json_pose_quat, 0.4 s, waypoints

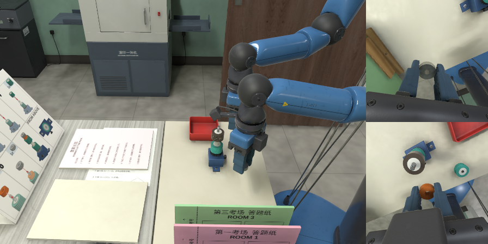R 421 137 164, 0 0 -100, 1 -100 0, 26. L 367 321 172, 0 0 -100, -38 -92 0, 29. Base. Camera 343 928 746, 24 -77 -60, -95 -30 0
{"right": {"position": [0.421, 0.137, 0.164], "rotation": [0.001, 1.000, 0.004, 0.000], "gripper": 0.026}, "left": {"position": [0.367, 0.321, 0.172], "rotation": [0.000, 0.981, -0.195, 0.000], "gripper": 0.029}, "base": [0.000, 0.000, 0.000]}

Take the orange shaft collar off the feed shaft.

{"right": {"position": [0.383, 0.124, 0.080], "rotation": [0.001, 1.000, 0.004, -0.001], "gripper": 0.000}, "left": {"gripper": 0.000}}
